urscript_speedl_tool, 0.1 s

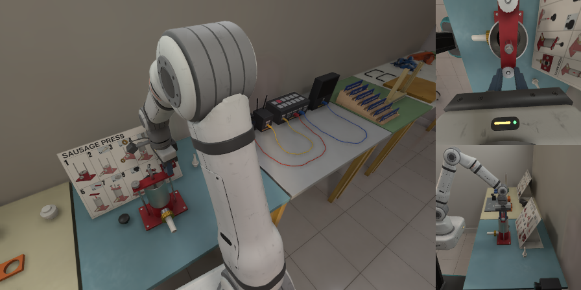R -179 550 477, 0 100 -1, -59 1 80, 25. Base. Camera 775, 0 67 74, 100 0 0

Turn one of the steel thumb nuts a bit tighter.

speedl(in_tool([0.000, 0.000, 0.000, 0.00, 0.01, 1.24]), a=5)
rq_move(252)
set_base([0.000, 0.000, 0.00])
